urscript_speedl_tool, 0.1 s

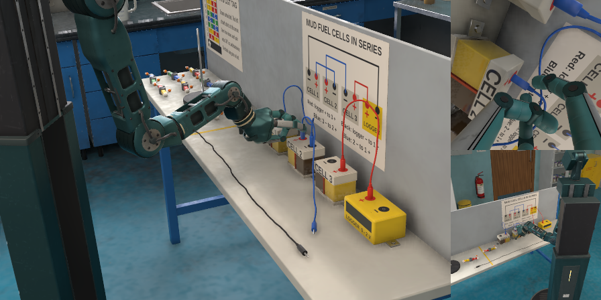R 153 637 1567, 90 31 32, 30 -95 8, 27, tips 0 29 107, 16 9 152, -16 9 152. Base. Camera 743, -3 40 92, 100 7 0

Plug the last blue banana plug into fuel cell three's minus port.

speedl(in_tool([-0.002, 0.001, -0.045, 0.00, 0.00, 0.00]), a=5)
rq_move(208)
set_thumb([0.000, 0.000, 0.000])
set_index([0.000, 0.000, 0.000])
set_middle([0.000, 0.000, 0.000])
set_base([0.000, 0.000, 0.00])
